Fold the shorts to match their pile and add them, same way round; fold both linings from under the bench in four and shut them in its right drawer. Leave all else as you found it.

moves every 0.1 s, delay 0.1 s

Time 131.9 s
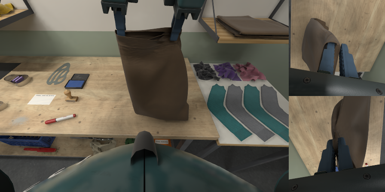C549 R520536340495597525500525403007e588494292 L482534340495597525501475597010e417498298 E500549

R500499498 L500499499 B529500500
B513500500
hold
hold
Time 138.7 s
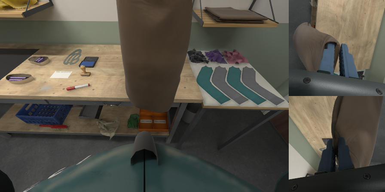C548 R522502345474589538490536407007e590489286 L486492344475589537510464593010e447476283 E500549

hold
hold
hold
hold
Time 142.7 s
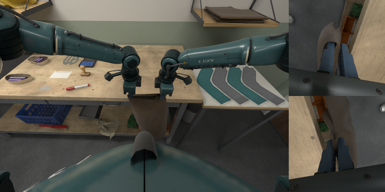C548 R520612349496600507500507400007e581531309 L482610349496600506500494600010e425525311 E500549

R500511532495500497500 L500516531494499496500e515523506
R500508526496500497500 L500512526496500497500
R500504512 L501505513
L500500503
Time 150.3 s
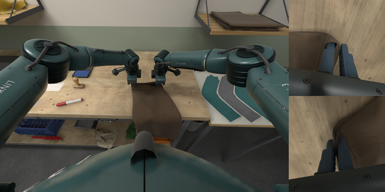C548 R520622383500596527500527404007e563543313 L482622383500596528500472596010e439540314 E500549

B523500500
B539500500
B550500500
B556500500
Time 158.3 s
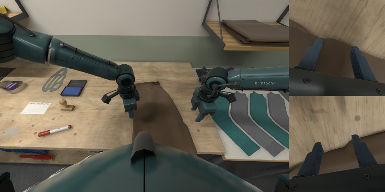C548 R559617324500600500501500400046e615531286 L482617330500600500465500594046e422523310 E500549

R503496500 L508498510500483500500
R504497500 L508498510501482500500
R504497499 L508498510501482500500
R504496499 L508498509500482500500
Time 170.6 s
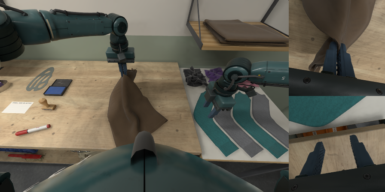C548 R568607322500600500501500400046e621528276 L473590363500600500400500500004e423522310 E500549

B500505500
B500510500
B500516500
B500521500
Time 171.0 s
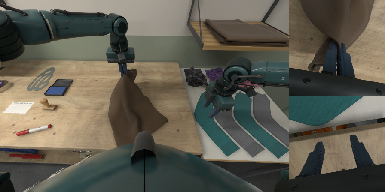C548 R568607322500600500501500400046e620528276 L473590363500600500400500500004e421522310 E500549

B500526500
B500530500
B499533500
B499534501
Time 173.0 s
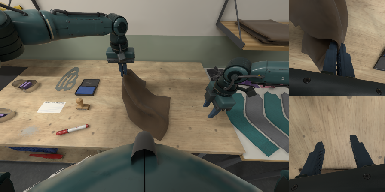C548 R568607322500600500501500400046e621528276 L474590363501600500400501500004e423522310 E500549

L504485494501500500500
L507470487502500500500
L508463484503500500500
L508464484502500501500
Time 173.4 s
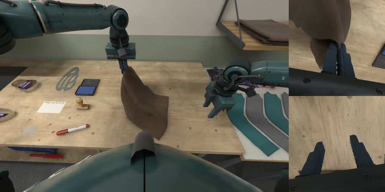C548 R568607322500600500501500400046e621528276 L476580359501600503400501500004e420517308 E500549

L509465485502500500500e498478492
L509465485502500500500e500477492
L509464485502500500500e500479492
L509464485502501500500e501481492
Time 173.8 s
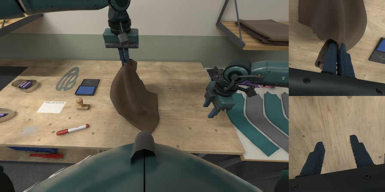C548 R568607322500600500501500400046e621528276 L480565352500600506400500500004e420507305 E500549

L509464485502500500500e502481491
L508465485502500500500
L508466486505502500500
L508468486506503500500
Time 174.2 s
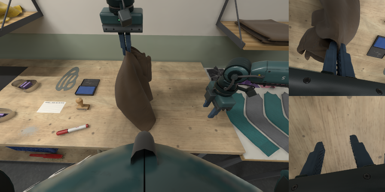C548 R568607322500600500501500400046e621528276 L484550346500599511400500501004e420499300 E500549

L508468486507504499500
L507468487507504499500
L507468487508504499500e499482487
L508468486508504500500e500481486
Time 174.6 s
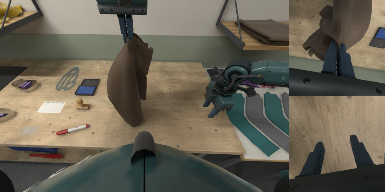C548 R568607322500600500501500400046e621528276 L487536340502597522400501507004e419492295 E500549

L508468486507504500500e501483487
L508468487507504499500e501485487
L508468487507504499500
L507468487508504499500
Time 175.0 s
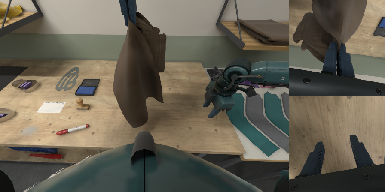C548 R568607322500600500501500400046e621528276 L490522334505594533401501513004e420485290 E500549

L508468486508504499500
L507471487507503499500
L505481492504502500500
hold
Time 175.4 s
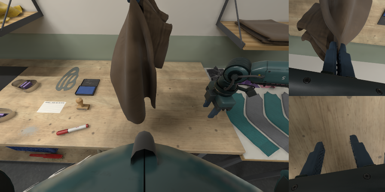C548 R568607323500600500501500400046e621528276 L493511329507591542401500517004e420481286 E500549

hold
hold
hold
E500494
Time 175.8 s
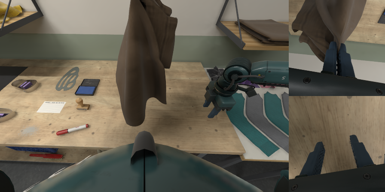C548 R568607322500600500501500400046e621528276 L493511329507591541402500517004e421481286 E500549

E500475
E500450
E500434
E500439
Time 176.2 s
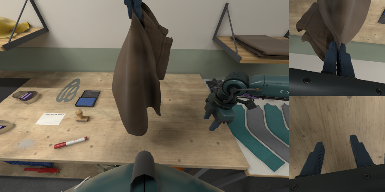C539 R568610320500600500501500400046e621532274 L493514327507591541402500517004e421484284 E500539

hold
hold
hold
hold
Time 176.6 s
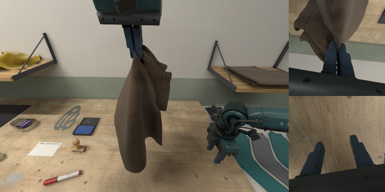C531 R568613319500600500501500400046e621534273 L493517326507591541402500518004e421487283 E500532

hold
hold
hold
hold
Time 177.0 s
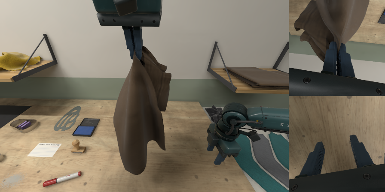C531 R568613319500600500501500400046e621535273 L493517326507591541402500518004e421487283 E500532

hold
hold
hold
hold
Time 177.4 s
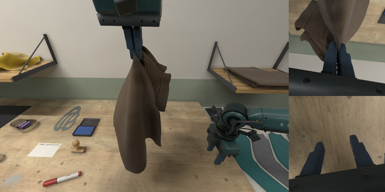C531 R568613319500600500501500400046e621535273 L493517326507591541402500518004e421487283 E500532

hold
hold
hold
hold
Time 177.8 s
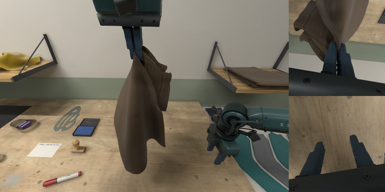C531 R568613319500600500501500400046e621535273 L493517326507591541402500518004e421487283 E500532

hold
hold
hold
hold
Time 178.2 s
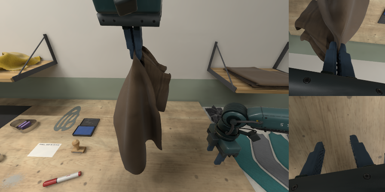C531 R568613319500600500501500400046e621535273 L493517326507591541402500518004e421487283 E500532

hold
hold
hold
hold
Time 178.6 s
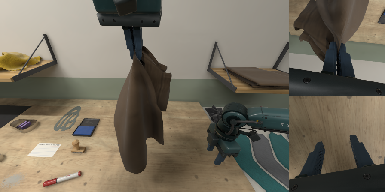C531 R568613319500600500501500400046e621534273 L493517326507591541402500518004e421487283 E500532

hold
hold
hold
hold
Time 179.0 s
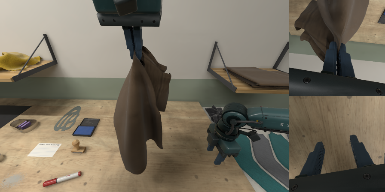C531 R568613319500600500501500400046e621535273 L493517326507591541402500518004e421487283 E500532

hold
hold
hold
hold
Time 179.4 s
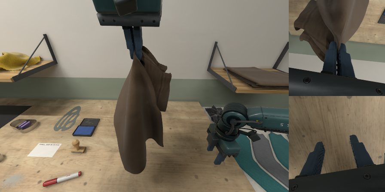C531 R568613319500600500501500400046e621535273 L493517326507591541402500518004e421487283 E500532

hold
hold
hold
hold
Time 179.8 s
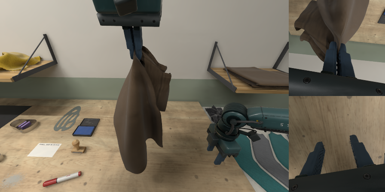C531 R568613319500600500501500400046e621535273 L493517326507591541402500518004e421487283 E500532

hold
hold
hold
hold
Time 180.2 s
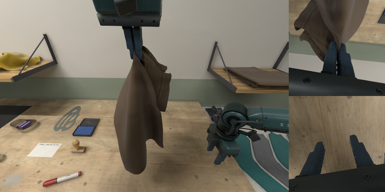C531 R568613319500600500501500400046e621535273 L493517326507591541402500518004e421487283 E500532

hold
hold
R500496501500492500486
R499491502500484500500
R499489502500481500500
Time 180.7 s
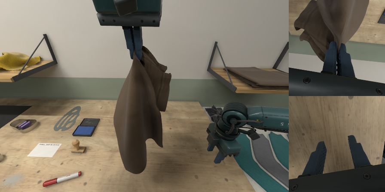C531 R568611320500600500513500401032e621534273 L493517326507591541402500518004e421487283 E500532

R499489501500482500500
R499489502500482500500
R499490502500481500500
R499490502500481500500
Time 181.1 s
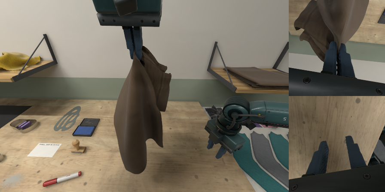C531 R567607320500600501540501408032e621533272 L493517326507591541402500518004e421487283 E500532

R499490502499482500500
R500489502499482500500e498492501
R499489502500481500500e499493500
R499490502500481500500
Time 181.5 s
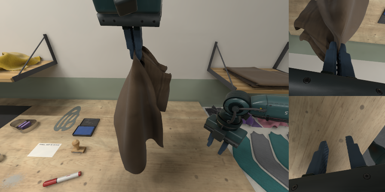C531 R567602321500600500564500423032e621531273 L493517326507591541402500518004e421487283 E500532

R499491501500482500500
R499489502500482500500
R499489502500481500500
R499490502500481500500
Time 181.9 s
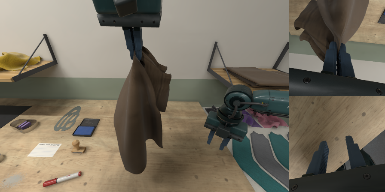C531 R567598322500600500583500444032e621530273 L493517326507591541402500518004e421487283 E500532

R499490502500482500500
R499490502500482500500
R500490501500482500500
R499489502500482500500
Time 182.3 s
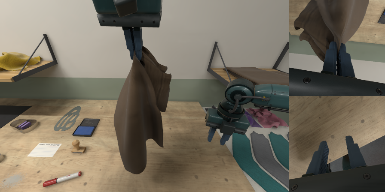C531 R566594323500600500595500469032e621529273 L493517326507591541402500518004e421487283 E500532

R499489502500481500500e498494501
R499490502499481500500
R499489502500482501500
R497488502503483503500
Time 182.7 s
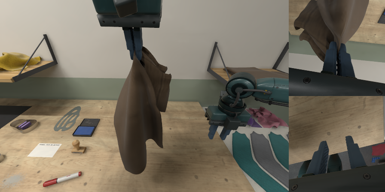C531 R566589324500600500600500497032e620528273 L493517326507591541402500518004e421487283 E500532

R495487502505483505500
R494487502505484507500
R494486502505485507500
R494486502506485507500
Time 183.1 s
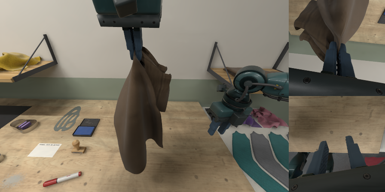C531 R564584325491599506598508519032e622528270 L493517326507591541402500518004e421487283 E500532

R494487502506485507500
R496492501503491504500
R499498500501497501500
hold
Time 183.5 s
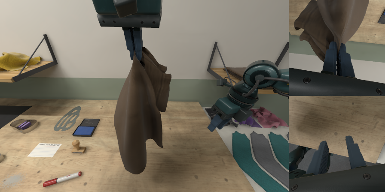C531 R562580325483598510592513536032e624529267 L493517326507591541402500518004e421487283 E500532

R500500500
hold
R499498500501498501500
R496493501503491504500
R494488501505486507500
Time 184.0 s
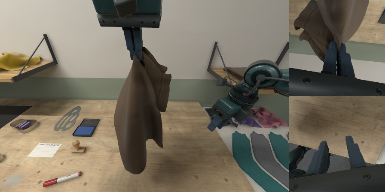C531 R561578325480597511590514542032e624530266 L493517326507591541402500518004e421487283 E500532

R494486502506484507500
R494486501505484507500
R493485502505484507500
R493485502506484507500
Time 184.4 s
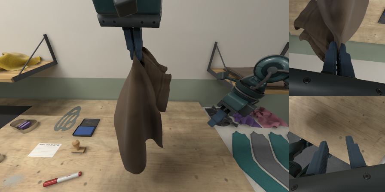C531 R558572326466593513575518563032e625531264 L493517326507591541402500518004e421487283 E500532

R494486501506484507500e502499495
R494486500506484507500
R494485500505485507500
R493486500505484507500
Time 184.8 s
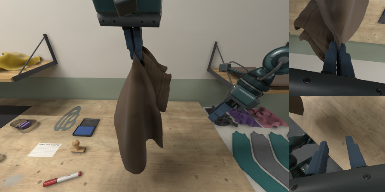C531 R556565326454588511556519581032e626531263 L493517326507591541402500518004e421487283 E500532

R494486501506484507500
R494486500506484508500
R494485500505484508500
R494486500505484507500
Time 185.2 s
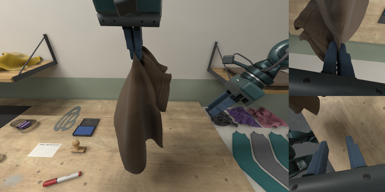C531 R553559326442582506532516593032e626531263 L493517326507591541402500518004e421487283 E500532

R494486500506484507500
R492485500506487508500
R487484500505493512500
R482484501504498516500
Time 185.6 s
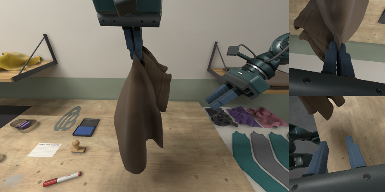C531 R550553326434575501514511598032e625532265 L493517326507591541402500518004e421487283 E500532

R481485501504499517500
R481484501504499517500e502502496
R481484501504499517500e502504497
R481483501504500517500e501506499
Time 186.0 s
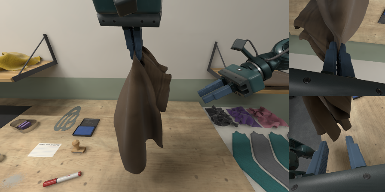C531 R541545327415553504509507599032e626534264 L493517326507591541402500518004e421487283 E500532

R481484501503500517500
R482483501503499517500
R482483501504499517500
R482483500504499518500
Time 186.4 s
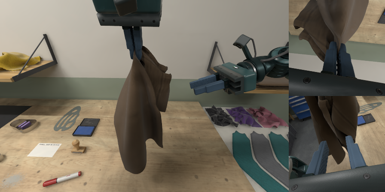C531 R533538328405530505506503600032e626537265 L493517326507591541402500518004e421487283 E500532

R483483500504500517500
R486485501503500514500
R493492500502500508500
R498498500
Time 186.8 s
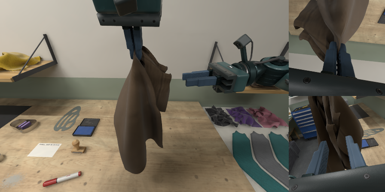C531 R527532328401511505505500600032e625540266 L493517326507591541402500518004e421487283 E500532

hold
hold
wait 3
R494499497
R488499494
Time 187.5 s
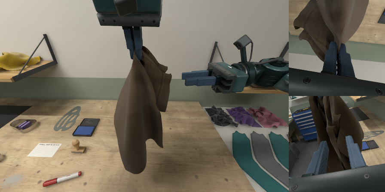C531 R526532327401510506506500600032e625541266 L493517326507591541402500518004e421487283 E500532

R485499493
R486499494
R488499496
R490500498
